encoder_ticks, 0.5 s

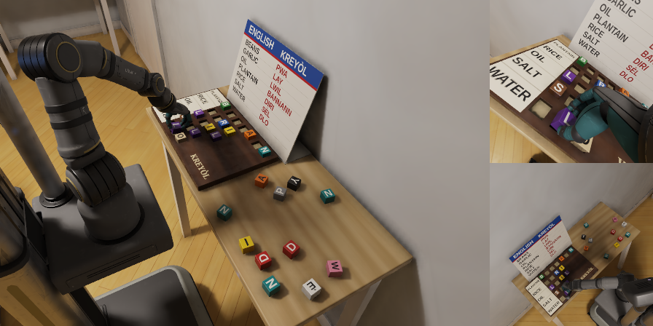R joints 72 -14 117 129 2 21 52, 329 282 48, -21 21 -96, 98 0 -21, 26, tips 12 20 104, 17 58 105, 3 59 105. Torso joints 468. Base. Camera 102 -632 755, 34 64 -69, 88 -47 0
2862,1887,3376,3511,2071,2282,2642,26,12,20,104,17,58,105,3,59,105,468,0,0,2048

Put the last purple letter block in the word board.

2811,1833,3343,3509,2050,2278,2682,11,14,31,102,17,50,103,3,55,104,468,0,0,2048
